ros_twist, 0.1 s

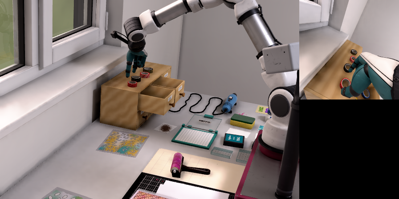R 905 -282 227, 17 0 -99, -2 -100 0, 33, tips 15 14 125, 15 80 126, 6 43 74, -10 40 66. Camera 240 1503 831, 29 -89 -35, -94 -33 7

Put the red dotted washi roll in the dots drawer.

twist: {linear: {x: -0.032, y: -0.024, z: -0.048}, angular: {x: 0.00, y: 0.00, z: 0.00}}
gripper: {position: 0.032}
thumb: {thumb_x: 0.000, thumb_y: 0.000, thumb_z: 0.000}
index: {index_x: 0.000, index_y: 0.000, index_z: 0.000}
middle: {middle_x: 0.000, middle_y: 0.000, middle_z: 0.000}
ring: {ring_x: 0.000, ring_y: 0.000, ring_z: 0.000}
